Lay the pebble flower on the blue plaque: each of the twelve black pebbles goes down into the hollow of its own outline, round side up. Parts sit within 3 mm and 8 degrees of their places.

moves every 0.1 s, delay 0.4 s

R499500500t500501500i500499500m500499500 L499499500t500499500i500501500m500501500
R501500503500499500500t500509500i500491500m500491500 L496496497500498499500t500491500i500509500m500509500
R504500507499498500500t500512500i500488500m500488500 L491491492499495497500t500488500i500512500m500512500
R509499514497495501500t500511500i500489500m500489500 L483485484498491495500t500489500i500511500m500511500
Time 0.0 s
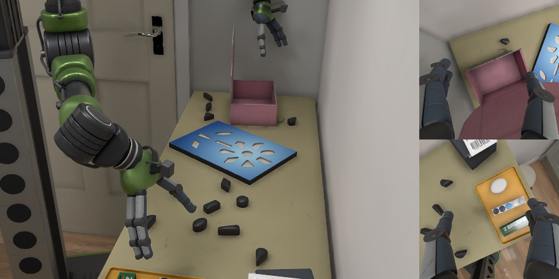C527 R482635432539590479448503415126t500425646i512574647m488574647e424576510 L553615650530593481448499415126t500575645i512426647m488426647e468547642

R514499520496493501500t500510499i500490499m500490499 L475478476497488492500t500489500i500511500m500511500
R520500528496490502500t500511500i500489500m500489500 L467471469496485490500t500489500i500511500m500511500
R525502534496488503500t500511500i500489500m500489500 L459465463496484487500t500489500i500511500m500511500
R528504539496486504500t500512500i500488500m500488500 L453463458496484485500t500489500i500511500m500511500
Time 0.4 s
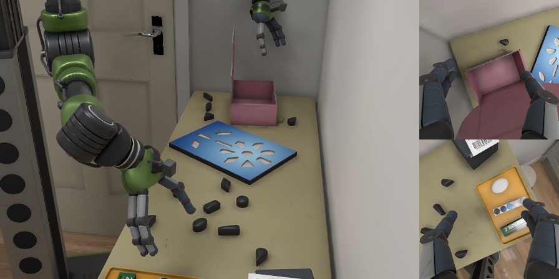C527 R483636434539590479450502414109t500436646i512562647m488562647e423576511 L551613649533593481452500413109t500564646i512437647m488437647e462552640

R529506541496485504500t500511500i500489500m500489500 L449462456497487483500t500489500i500511500m500511500
R530509541497484505500t500511500i500489500m500489500 L445465457500492481500t500489500i500511500m500511500
R530512540499484505500t500511500i500488500m500488500 L442469458506499479500t500489500i500511500m500511500
R530516539500484506500t500512500i500488500m500488500 L442478464515509479500t500489500i500512500m500512500
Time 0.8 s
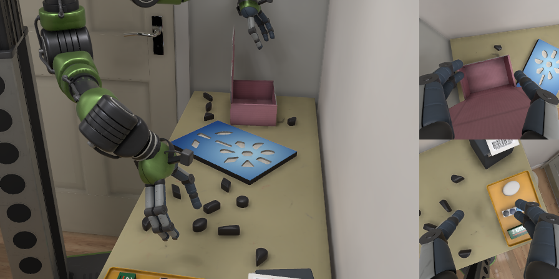C527 R491636444539590479460496408084t500449646i512550647m488550647e421576514 L541603638547587485467502406084t500551646i512450647m488450647e442568630

R529519538501485507500t500512500i500488500m500488500 L445488473525519481500t500488500i500512500m500512500
R527523537501486508500t500512500i500488500m500488500 L453498483532526484500t500488500i500512500m500512500
R526527535501486508500t500502500i500498500m500498500 L461506491537530489500t500487500i500513500m500513500
R523531530501488507500t500506499i500495499m500495499 L468510497539532493500t500497499i500503499m500503499
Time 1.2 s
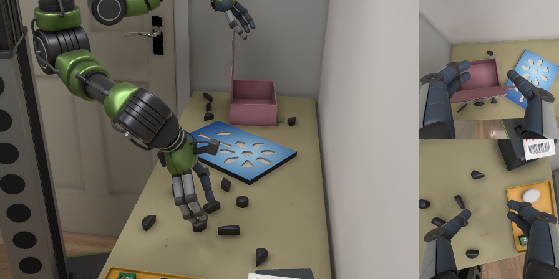C527 R500640457536592484477492403057t500462646i512536647m488536647e419576513 L524593625565576491472513405058t500538646i512463647m488463647e416576619

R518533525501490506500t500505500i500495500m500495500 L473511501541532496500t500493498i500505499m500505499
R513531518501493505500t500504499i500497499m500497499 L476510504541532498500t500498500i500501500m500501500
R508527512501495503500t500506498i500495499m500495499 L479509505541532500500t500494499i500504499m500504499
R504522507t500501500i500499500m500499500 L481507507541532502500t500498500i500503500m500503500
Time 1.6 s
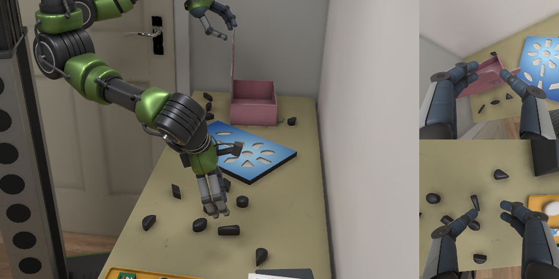C527 R509648468530595489493491401040t500471646i512528647m488528647e423577507 L511594621574567497451551429032t500525646i512476647m488476647e400576613

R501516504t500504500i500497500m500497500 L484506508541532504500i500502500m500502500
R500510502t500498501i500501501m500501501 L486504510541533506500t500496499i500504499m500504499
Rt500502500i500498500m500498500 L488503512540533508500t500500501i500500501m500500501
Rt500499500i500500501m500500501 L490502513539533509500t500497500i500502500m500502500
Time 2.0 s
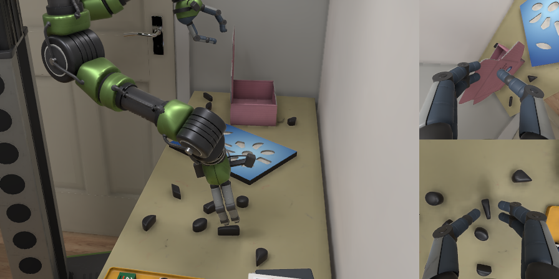C527 R512658473526596492500492400028t500477644i512523646m488523646e428576504 L504597622575566501435573478026t500521645i512478646m488478646e394576613

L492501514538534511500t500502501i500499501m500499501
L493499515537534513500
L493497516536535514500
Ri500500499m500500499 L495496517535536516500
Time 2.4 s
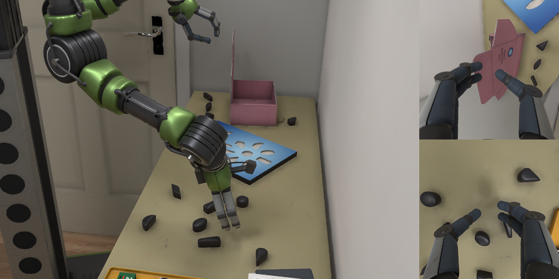C527 R513660473526596492500492400027t500478645i512522647m488522647e429576503 L501598626571570504433566534023t500520645i512480646m488480646e391576614

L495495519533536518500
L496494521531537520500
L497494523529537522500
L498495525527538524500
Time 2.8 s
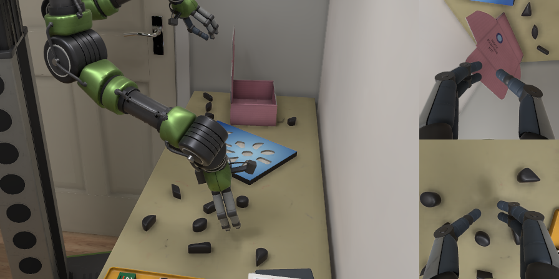C527 R513660473526596492500492400028t500477645i512522647m488522647e429576503 L499598631562578508448534578024t500521645i512480647m488480647e391576615

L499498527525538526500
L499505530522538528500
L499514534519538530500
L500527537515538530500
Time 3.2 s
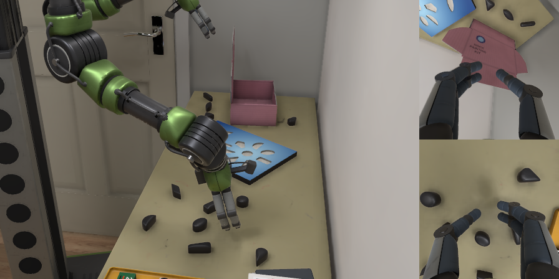C527 R513660473526596492500492400028t500477645i512522646m488522646e429576503 L498597637547587512482496598024t500521645i512479647m488479647e393576615

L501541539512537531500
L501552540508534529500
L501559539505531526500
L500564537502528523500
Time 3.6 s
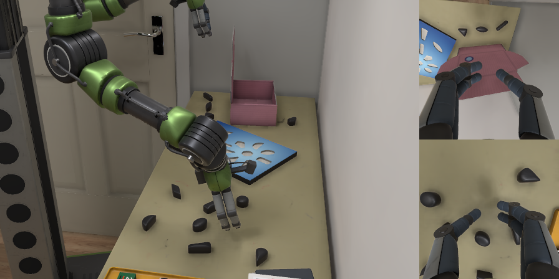C527 R513660473526596492500492400028t500477645i512522646m488522646e429576503 L498601647524596517528477593024t500521645i512479647m488479647e397576614

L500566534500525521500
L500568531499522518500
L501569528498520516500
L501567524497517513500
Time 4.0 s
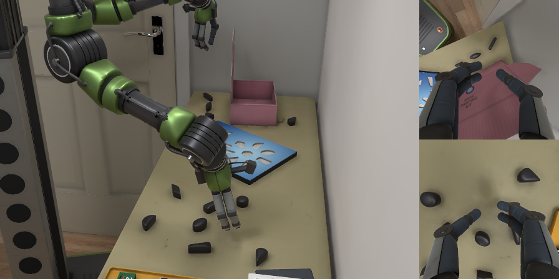C527 R513660473526596492500492400028t500477645i512522646m488522646e429576503 L498618660500598519564486575024t500521645i512479647m488479647e404577614

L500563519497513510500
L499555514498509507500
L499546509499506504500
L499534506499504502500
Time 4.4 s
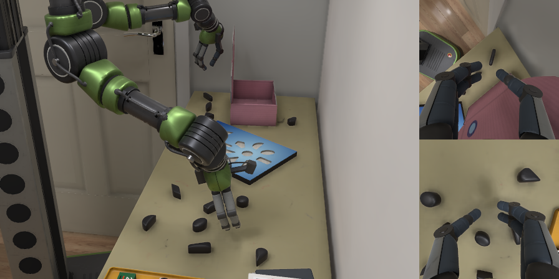C527 R513660473526596492500492400028t500477645i512522646m488522646e429576503 L498640669485597519581502558024t500521645i512479647m488479647e412576617

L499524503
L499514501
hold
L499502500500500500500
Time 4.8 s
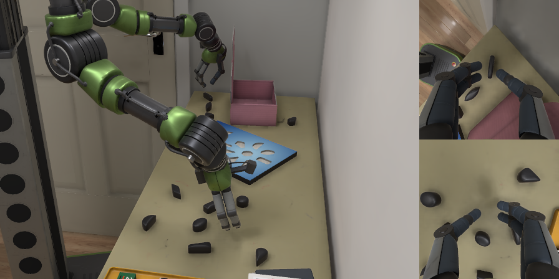C527 R513660473526596492500492400028t500477645i512522646m488522646e429576503 L498656673480596518586508551024t500521645i512479647m488479647e419575621

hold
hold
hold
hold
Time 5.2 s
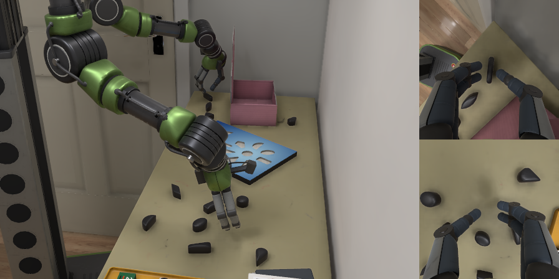C527 R513660473526596492500492400028t500477645i512522646m488522646e429576503 L498660673480596518586509550024t500521645i512479647m488479647e420575621

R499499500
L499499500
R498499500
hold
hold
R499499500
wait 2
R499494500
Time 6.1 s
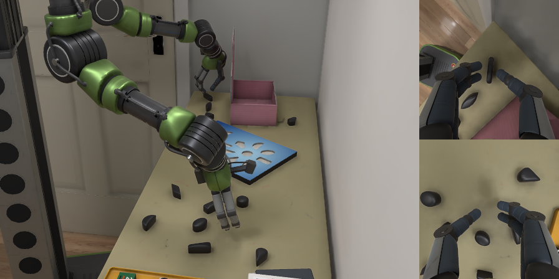C527 R512660473526596492500492400028t500477645i512522646m488522646e429576504 L498660673479596518586509550024t500521645i512479647m488479647e420575621

R498488499
R492482494500500499500
R485480487499499498500
R475484479
R468491471
R466500469
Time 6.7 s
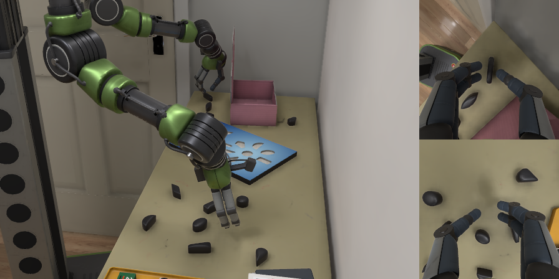C527 R512657473527596492500492400028t500477645i512522646m488522646e428576504 L498660673479596518586509550024t500521645i512479647m488479647e420575621

R468507471500499501500
R475513477
R482516483501499502500
R488515489
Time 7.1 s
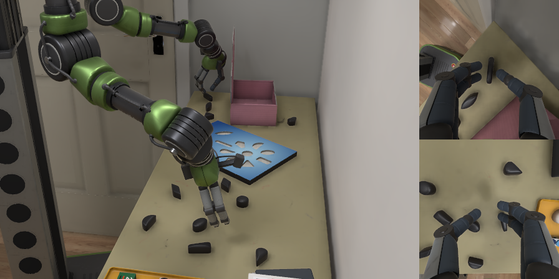C527 R504654465528596492501491400028t500477645i512522646m488522646e425577506 L498660673480596518586509550024t500521645i512479647m488479647e420575621

R493511494
R496506497
R498503499
hold
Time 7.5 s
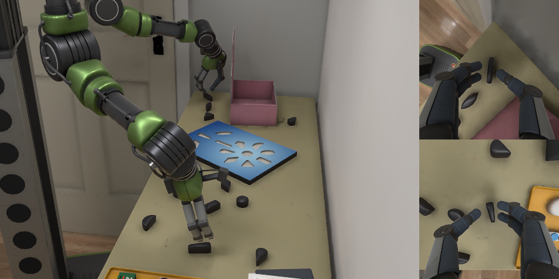C527 R497658459527596493502492400028t500477645i512522646m488522646e426577505 L498660673479596518586509550024t500521645i512479647m488479647e420575621

hold
hold
hold
hold
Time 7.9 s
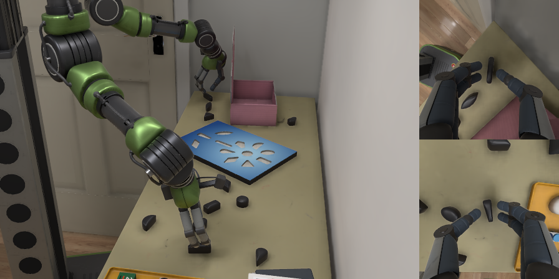C527 R496660458527596493502492400028t500477645i512522646m488522646e427577504 L498660673480596518586509550024t500521645i512479647m488479647e420575621

R500504501
R500509501500499500500t500499500
R500513501t500503500i500498500m500498500
R500515500t500502500
R500513500t500510500i500490500m500490500
R499509500t500502500i500498500m500498500
R499505500t500501500i500498500m500498500
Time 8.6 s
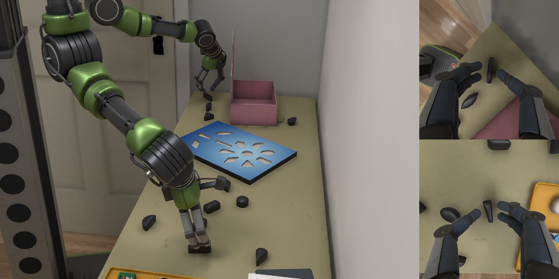C527 R496662458526596493502492400028t500477645i512522646m488522646e427576503 L498660673479596518586509550024t500521645i512479647m488479647e420575621

Rt500504500i500496500m500496500
Rt500504500i500496500m500496500
Ri500496500m500496500
Rt500501500i500499500m500499500
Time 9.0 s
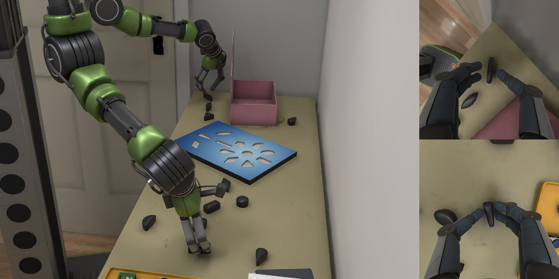C527 R497666458526596494503493400017t500483645i512517646m488517646e429576502 L498660673479596518586509550024t500521645i512479647m488479647e420575621

Rt500503499i500498499m500498499
Rt500507497i500495498m500495498
R499499500
R499492501t500507497i500494498m500494498
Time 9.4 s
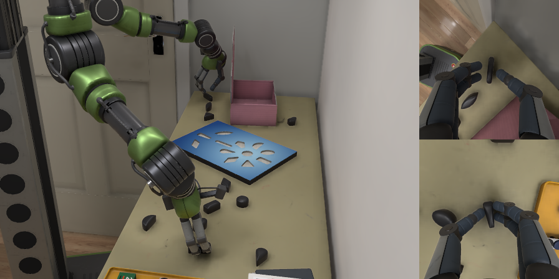C527 R497666458526596493503492400013t500484646i512515647m488515647e429576502 L498660673479596518586509550024t500521645i512479647m488479647e420575621

R499483502499499500500
R501471506498497498500t500506498
R503462514495493496500
R506459529491485492500
R509462545487477489500
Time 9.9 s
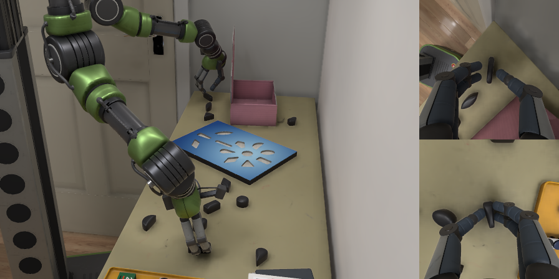C527 R497665458526596493503492400011t500486645i512514646m488514646e428576503 L498660673479596518586509550024t500521645i512479647m488479647e420575621

R511473559486470487500
R512485568486466486500
R511494572488465486500
R510498573490465488500
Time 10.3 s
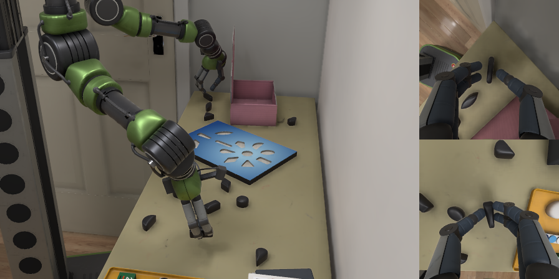C527 R498654463532594490512486402011t500486645i512514646m488514646e420576510 L498660673479596518586509550024t500521645i512479647m488479647e420575621

R508499573493466490500
R507500573496466492500
R505500574498466494500
R503500574498466496500
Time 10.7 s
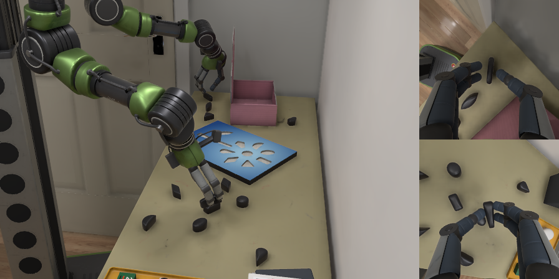C527 R503649485549587491542468415011t500486645i512514646m488514646e408575515 L498660673479596518586509550024t500521645i512479647m488479647e420575621

R501500574499466498500
R499500574499466500500
R498500574499466502500
R495500574498465504500
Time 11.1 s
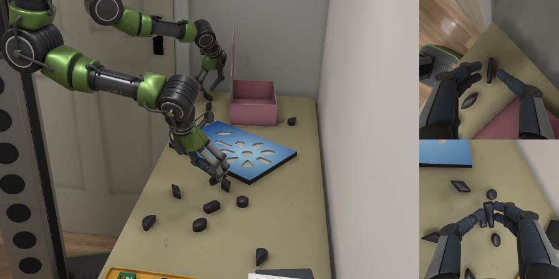C527 R505649508557582506566459438011t500486645i512514646m488514646e403574509 L498660673479596518586509550024t500521645i512479647m488479647e420575621

R494499574497464505500
R492499575496464507500
R491499575494463508500
R490499575492461510500
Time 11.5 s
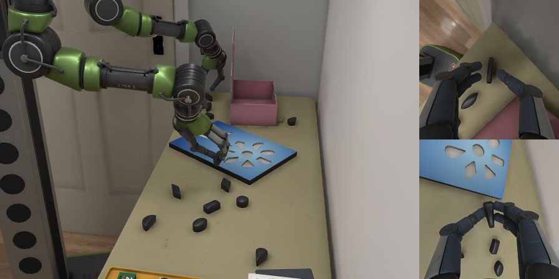C527 R505649532551583524584457467011t500486645i512514646m488514646e409575504 L498660673479596518586509550024t500521645i512479647m488479647e420575621

R489499575490459512500
R488499574489458514500
R487503569488459515500
R488507561488463515500
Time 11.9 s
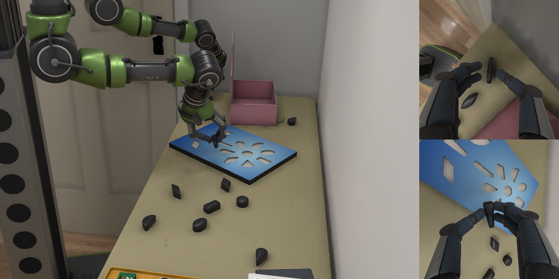C527 R502649556533587536593463504011t500486645i512514646m488514646e424577506 L498660673479596518586509550024t500521645i512479647m488479647e420575621

R490514546490471512500
R492519530493479509500
R494519516496488505500
R496515507
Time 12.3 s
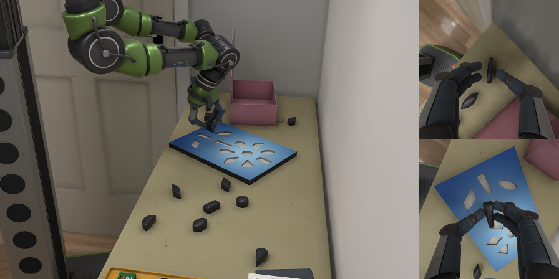C527 R498650579504594533585479549011t500486645i512514646m488514646e445573522 L498660673479596518586509550024t500521645i512479647m488479647e420575621

R498509501
R499504499500499500500
hold
hold
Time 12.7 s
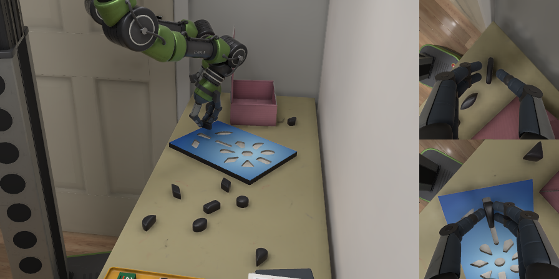C527 R496656589488596525573492568011t500486645i512514646m488514646e456567534 L498660674479596518586509550024t500521645i512479647m488479647e420575621

hold
hold
hold
hold
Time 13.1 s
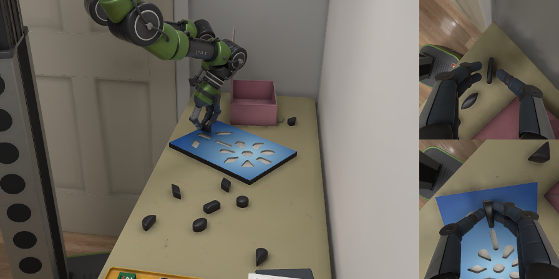C527 R495658589487596524572492569011t500486645i512514646m488514646e457566535 L498660673480596518586509550024t500521645i512479647m488479647e420575621

hold
hold
R499500498
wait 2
R499503498501499500500 L499501499
R499506498502499501500 L499504499
R499509498 L499508500
R500510499 L500510500t500499500i500501500m500501500
R500509499 L500511500t500496499i500503499m500503499
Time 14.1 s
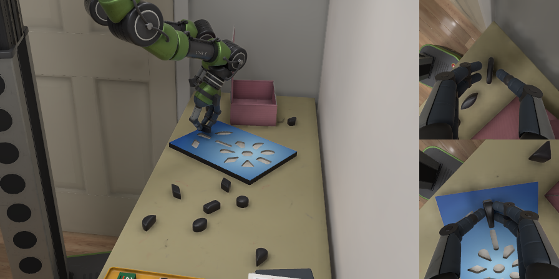C527 R495658589487596524572492569011t500486645i512514646m488514646e457566535 L498660673480596518586509550024t500521645i512479647m488479647e420575621

R500507499 L499511499t500497500i500504500m500504500
R499505499 L499509499500501500500t500495500i500505500m500505500
L499507499i500504500m500504500
R499502499 Lt500496500i500505500m500505500
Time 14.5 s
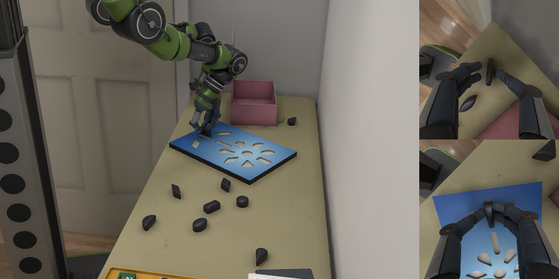C527 R495661589486596525571492570011t500486645i512514646m488514646e459565536 L498663674479596518586509550023t500520645i512480647m488480647e421575622

Lt500495500i500505500m500505500
R499500499 Lt500499500i500501500m500501500
Rt500504499i500495499m500496499 Lt500496499i500503499m500503499
Rt500501500i500498500m500499500 Lt500493497i500505498m500505498
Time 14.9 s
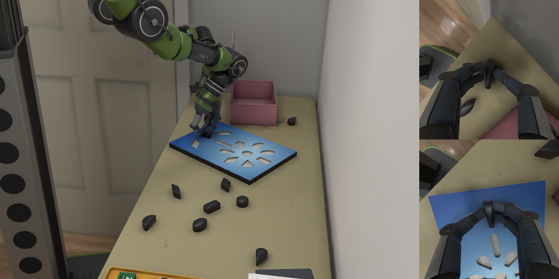C527 R495663589486596526571492570011t500486645i512514646m488514646e460564537 L498666674479596518586509550013t500515645i512485646m488485646e422575623

Rt500499500i500501500m500501500
Rt500498500i500502500m500502500 L499499499t500493497i500506498m500506498
Rt500497500i500504500m500504500
Rt500497500i500504500m500504500 Lt500494498
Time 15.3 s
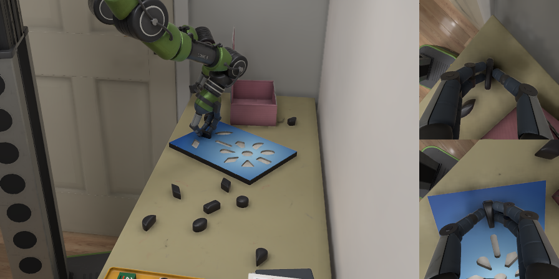C527 R495663589486596526571492570012t500485645i512514647m488514646e460564537 L498666674479596518586509550009t500513645i512487646m488487646e423574623

Rt500497500m500504500
Rt500497500
Rt500497500m500501500
hold
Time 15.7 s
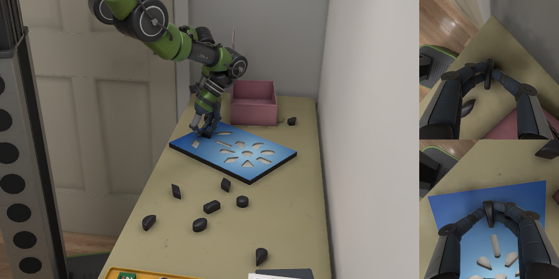C527 R495663589486596525571492570017t500483645i512518647m488517646e460564537 L498666674479596518586509550008t500512645i512487646m488487646e422575623

R499498499t500494500i500504500m500504500 L499498499
R499492498t500489500i500507500m500507500 L499492499
R499484496501501499500t500491500 L499485497501499500500
R499475488501505498500t500496501i500505500 L496476493502496499500
R498471478502509497500 L492468486503494498500
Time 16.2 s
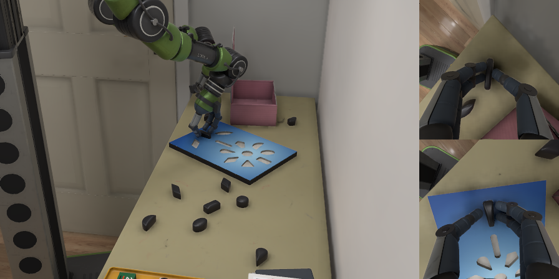C527 R495663589486596525571492570023t500479645i512520647m488520646e460564537 L498666674479596518586509550008t500513645i512488646m488487646e422575623

R497474464503515496500 L486461476503490497500
R497482453503520494500t500501500m500501500 L482458467504488496500
R496490445503523494500 L480459458503489496500
R496495442503524494500 L479463453502491496500
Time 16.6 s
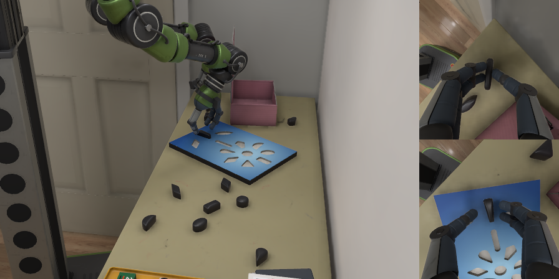C527 R496657586489596527574490567038t500471646i512526647m488526646e454569531 L497660672480596519585508552008t500513645i512488646m488487646e419575620

R497498442503525494500 L481470448500495498500
R497499442503525495500 L483477444498498499500
R497499442502526495500 L486484441497500499500
R497500441502526496500 L488488439497500499500
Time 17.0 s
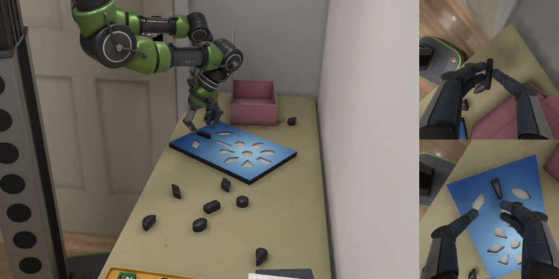C527 R495652571501595531586483548038t500472646i512527647m488527646e440575516 L492648660482596520579502562008t500513645i512488646m488487646e406577615

R497500441501526496500 L491491438497499500500
R497500441501526496500 L495493437497498500500
R497499441501526497500 L497496437497497500500
R497500440501526498500 L500498437497496500500
